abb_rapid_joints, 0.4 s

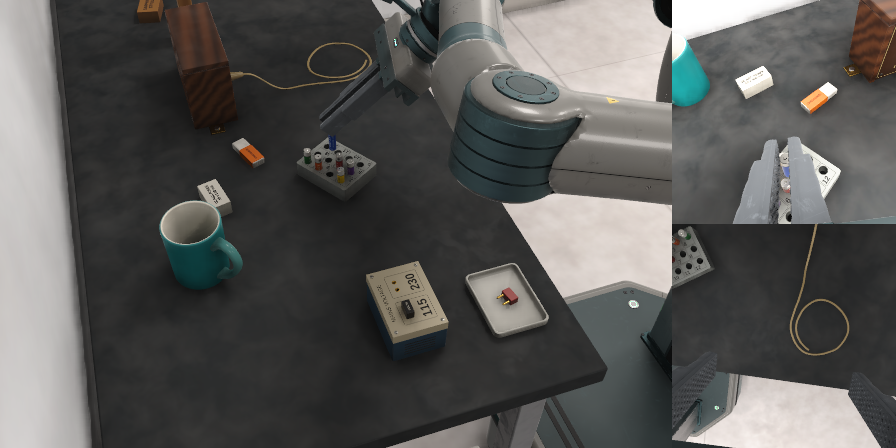R joints -6 124 15 114 123 -83 28, 441 -460 240, 0 0 -100, 0 -100 0, 128. L joints 100 -14 -97 102 54 -90 105, 551 -251 107, 69 -15 -71, -22 -97 0, 9. Torso joints 569. Camera 766 568 811, -17 -66 -74, -96 29 -4
T_ROB_R: MoveAbsJ [-6.3,123.5,15.1,113.7,123.4,-83.1,28.0], vmax, fine, tool0;
T_ROB_R: g_MoveTo 128.0;
T_ROB_L: MoveAbsJ [99.9,-13.6,-96.9,101.5,53.6,-90.0,105.2], vmax, fine, tool0;
T_ROB_L: g_MoveTo 9.3;
Set_torso [569.0];

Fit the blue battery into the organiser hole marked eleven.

T_ROB_R: MoveAbsJ [-6.3,123.6,15.1,113.8,123.4,-83.0,28.0], vmax, fine, tool0;
T_ROB_L: MoveAbsJ [98.1,-17.3,-98.6,98.9,52.1,-90.0,107.0], vmax, fine, tool0;
T_ROB_L: g_MoveTo 7.5;
